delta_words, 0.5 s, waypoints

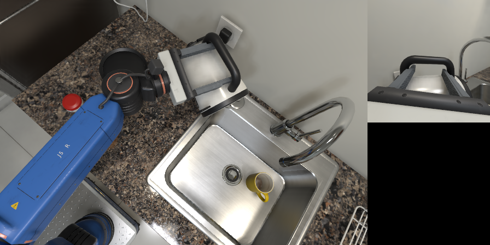R 156 449 318, 92 1 39, 38 22 -90, 89. Camera 1619, 10 95 30, 99 -11 0

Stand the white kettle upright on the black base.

R left 4 up 9 away 5 tipnear 3 tipright 2 open 18
